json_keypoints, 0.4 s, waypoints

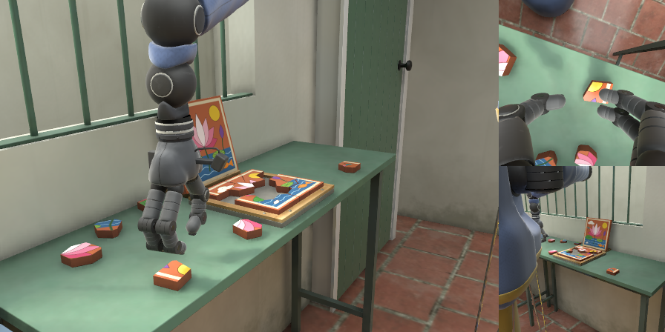R 816 18 858, 0 1 -100, 42 91 0, 52, tips 0 -38 161, 15 37 163, -15 37 163. Base. Camera 753 712 1189, -7 -96 -28, -100 8 -2
{"arm": {"points": [815.8, 17.2, 977.5, 800.6, -14.9, 857.4, 830.6, 50.6, 857.7], "thumb": [0.0, -37.7, 161.2], "index": [15.2, 36.7, 163.4], "middle": [-15.2, 37.1, 163.4]}, "base": [0.0, 0.0, 0.000]}

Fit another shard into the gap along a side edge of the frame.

{"arm": {"points": [827.3, 50.7, 967.0, 810.2, 20.4, 846.6, 846.3, 83.0, 847.4], "thumb": [0.0, -38.0, 161.2], "index": [15.2, 36.2, 163.0], "middle": [-15.2, 37.3, 163.5]}}
